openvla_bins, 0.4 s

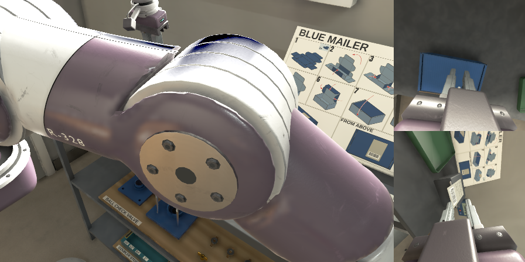R 299 165 423, 54 -15 83, 27 -90 -34, 30. L -124 -239 814, 7 64 77, 85 36 -38, 20. Base. Camera 505, 4 -79 -62

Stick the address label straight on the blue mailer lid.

133 142 149 161 145 109 82 128 128 128 128 128 128 53 128 128 128
